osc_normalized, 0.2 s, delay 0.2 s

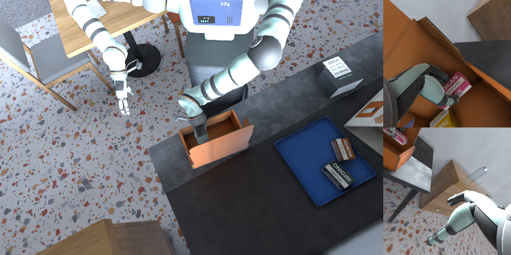R 427 -334 913, 9 0 -100, 99 8 9, 81, tips 13 -10 103, 18 89 104, 4 90 105. L 569 6 870, 19 12 -97, -85 -48 -23, 36, tips 13 -15 105, 18 -63 105, 3 -64 105. Base. Camera 804 96 1682, -35 -17 -92, -17 98 -12

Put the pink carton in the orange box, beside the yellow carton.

[0.000, 0.000, 0.000, 0.000, 0.000, 0.000, -1.00, 0.000, 0.000, 0.000, 0.000, 0.000, 0.000, 0.000, 0.000, 0.000, 0.003, 0.002, -0.133, 0.000, 0.000, 0.000, 0.50, 0.000, 0.000, 0.000, 0.000, 0.000, 0.000, 0.000, 0.000, 0.000, 0.000, 0.000, 0.000]
